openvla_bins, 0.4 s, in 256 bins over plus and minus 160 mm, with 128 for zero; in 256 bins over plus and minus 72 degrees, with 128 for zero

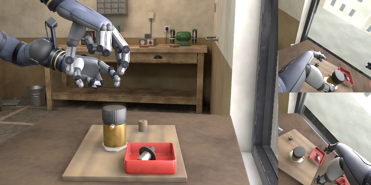R -87 -49 652, 1 98 20, 100 -2 5, 86, tips 15 -4 124, 24 97 126, 6 97 126, -10 41 66, -22 39 59. L -105 -27 850, 42 59 -69, -88 10 -46, 85, tips 15 4 124, 23 -96 125, 6 -97 126, -10 -40 66, -21 -39 59. Base. Camera 294, -1 -98 -20

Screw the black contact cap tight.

127 126 123 128 123 127 229 128 128 128 128 128 128 128 128 128 128 128 128 128 128 128 126 121 130 128 128 128 227 128 128 128 128 128 128 128 128 128 128 128 128 128 128 128 128 128 128
